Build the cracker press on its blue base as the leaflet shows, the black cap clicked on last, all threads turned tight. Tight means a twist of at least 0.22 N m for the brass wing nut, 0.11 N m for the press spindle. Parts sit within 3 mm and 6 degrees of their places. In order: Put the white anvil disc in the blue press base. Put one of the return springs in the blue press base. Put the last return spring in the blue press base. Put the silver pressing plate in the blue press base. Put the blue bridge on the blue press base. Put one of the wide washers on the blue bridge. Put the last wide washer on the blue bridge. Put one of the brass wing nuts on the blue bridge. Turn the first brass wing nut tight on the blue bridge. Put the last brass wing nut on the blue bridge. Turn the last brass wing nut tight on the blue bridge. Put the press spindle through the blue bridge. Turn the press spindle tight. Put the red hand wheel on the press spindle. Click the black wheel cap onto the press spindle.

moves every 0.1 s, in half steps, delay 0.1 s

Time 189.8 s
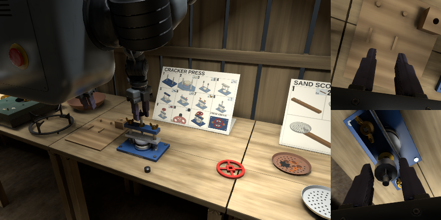C524 R472609472500600500569500573040e519487447 L407613508509595528595500469030e331520490

hold
hold
R498500501500500500460
hold
hold
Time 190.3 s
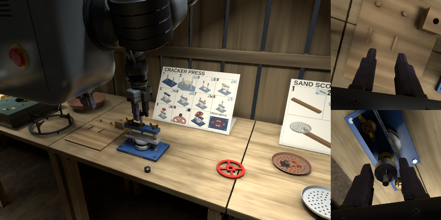C524 R472610472500600500567500574040e519488447 L407613508509595528595500469030e331520490

hold
hold
hold
hold
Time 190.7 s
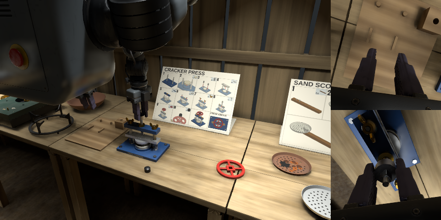C524 R472610472500600500567500574031e519488447 L407612508509595528595500469030e331520490

hold
R499500498500520500500
R499500498500564500500
R499500498500600500500e522528496
R499500498501614502500
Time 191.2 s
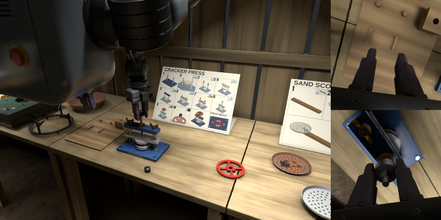C524 R472610472500600500582500557031e521490447 L407612508509595528595500469030e331520490

R499500498501616502500
R499500498500616500500e520532495
R500500500498616501500
R500500500501616502500
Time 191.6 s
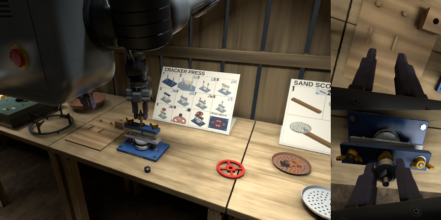C524 R472610472500600500596500473031e526497446 L407612508509595528595500469030e331521490

R500500500500614500500e517530494
R500500500501614502500
R500500500501614502500
R500500500500616500500e514528491
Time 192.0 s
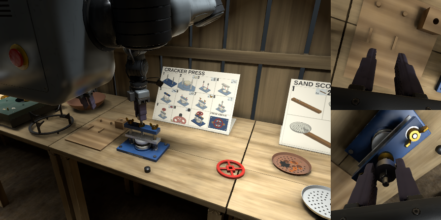C524 R472610472500600500540500408031e530504445 L407612508509595528595500469030e331520490

R500500500500616500500
R500500500501614502500
R500500500500602500500
R500500500500574500500e502504499
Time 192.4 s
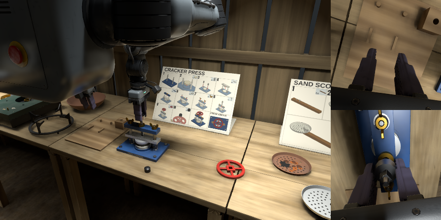C524 R472610472500600500454500411031e532512443 L407613508509595528595500469030e331520490

R500500500500550500500e499482503
R500500500500542500500
R500500500500542500500
R500500500500542500500e502506499
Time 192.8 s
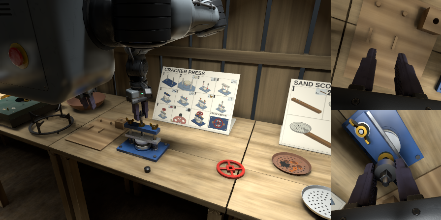C524 R472610473500600500420500440031e532512443 L407612508509595528595500469030e331520490

R500500500500542500500
R499500498500544500500
R500500500500536500500
R500500500500520500500
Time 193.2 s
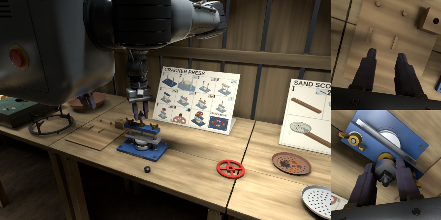C524 R472610473500600500405500468032e533514443 L407612508509595528595500469030e331521490

hold
hold
R499500498500504500515
hold
hold
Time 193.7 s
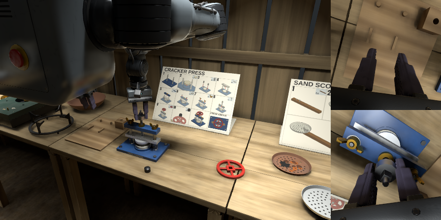C524 R472610473500600500403500475031e533514443 L407612508509595528595500469030e331521490

hold
R500500500
hold
hold
